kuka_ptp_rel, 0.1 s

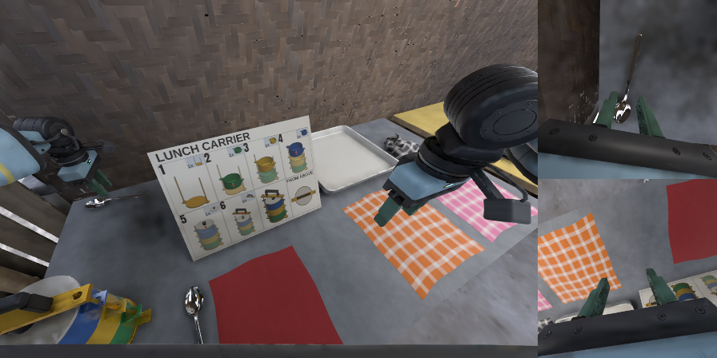R joints 128 59 -85 128 103 -98 51, 389 -244 1014, 1 0 -100, -34 94 0, 61. L joints 115 57 -96 58 -86 81 -70, 580 533 869, 2 -1 -100, -95 -32 -1, 31. Torso joints 400. Base. Head 0 46. Camera 196 0 1306, 70 0 -72, 0 -100 0

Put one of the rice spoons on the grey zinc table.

R: PTP_REL {A1 0.02, A2 0.13, A3 0.03, A4 0.12, A5 0.02, A6 0.01, A7 0.00}
L: PTP_REL {A1 -1.14, A2 -0.15, A3 0.02, A4 -0.33, A5 -0.01, A6 -1.18, A7 -0.19}
L: GRIP(28.4)
